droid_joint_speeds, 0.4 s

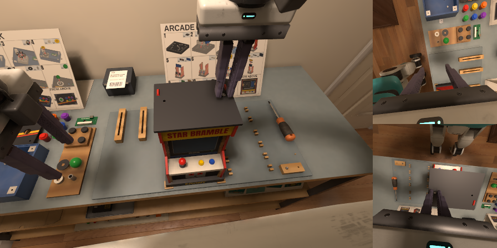R joints 110 36 -87 107 111 -99 -102, 399 -128 300, 0 0 -100, 8 100 0, 14. L joints 134 57 -122 131 -69 80 154, 329 230 228, 0 0 -100, 100 -4 0, 70. Torso joints 388. Base. Head -8 54. Camera 142 -10 547, 58 -8 -81, -14 -99 0

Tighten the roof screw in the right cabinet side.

[-0.12, 0.00, 0.12, 0.01, -0.07, -0.08, -1.37, 1.00, 0.00, 0.00, 0.00, 0.00, 0.00, 0.00, 0.00, 0.45, -0.001, 0.000, 0.000, 0.000, 0.00, 0.00]
